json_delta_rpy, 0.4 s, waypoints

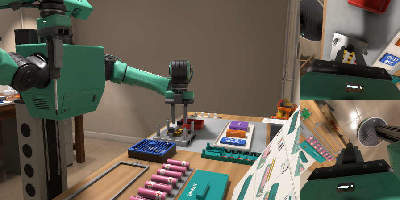R 334 -328 304, -1 0 -100, -95 32 1, 29. L 536 116 66, 1 0 -100, 98 18 1, 35. Base. Camera 878 -851 309, -43 89 -15, 90 44 -1

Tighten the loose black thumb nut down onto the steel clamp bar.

{"right": {"position": {"x": -0.5, "y": 0.7, "z": 0.2}, "grip": 0.00}, "left": {"position": {"x": -0.6, "y": 7.0, "z": -2.5}, "rotation": {"roll": 0.4, "pitch": 0.5, "yaw": 1.9}, "grip": 0.04}, "base": {"forward": 0.1, "left": 0.0, "turn_left": 0.0}}
